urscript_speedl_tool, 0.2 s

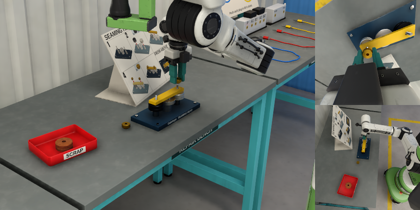R 84 675 1645, 0 100 0, -77 0 -63, 29. Base. Camera 797, 1 43 90, 100 -1 0

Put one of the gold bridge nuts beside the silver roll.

speedl(in_tool([0.000, -0.001, 0.011, 0.00, 0.00, 0.00]), a=5)
rq_move(202)
set_base([0.000, 0.000, 0.00])
